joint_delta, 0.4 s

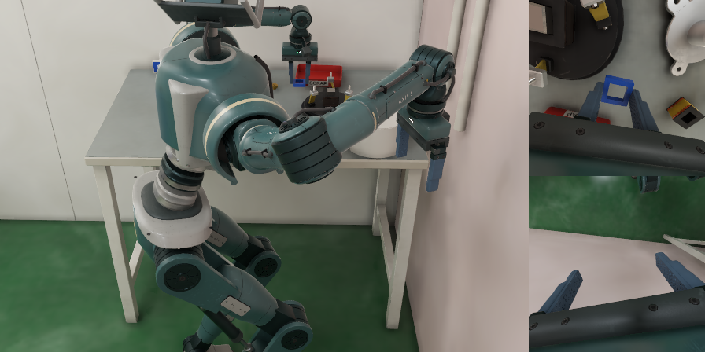R joints 3 118 16 114 123 -95 28, 331 -374 316, 0 0 -100, 0 100 0, 110. L joints 67 82 -71 95 86 -86 83, 404 488 89, 0 1 -100, -94 35 0, 39. Torso joints 301. Base. Camera -214 -1224 977, 23 79 -57, 96 -29 -2

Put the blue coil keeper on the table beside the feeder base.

L427538463472505615441492 B500500500
